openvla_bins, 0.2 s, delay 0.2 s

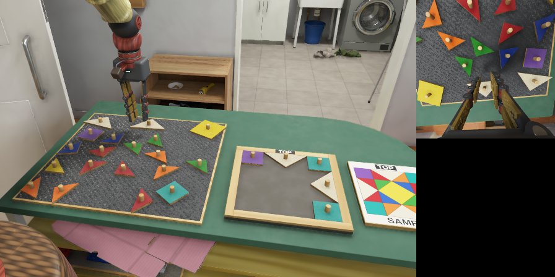R -216 -77 1031, 2 84 54, -97 -11 21, 26. Camera 1430, -1 -84 -55

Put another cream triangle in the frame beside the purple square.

90 123 145 128 119 121 51
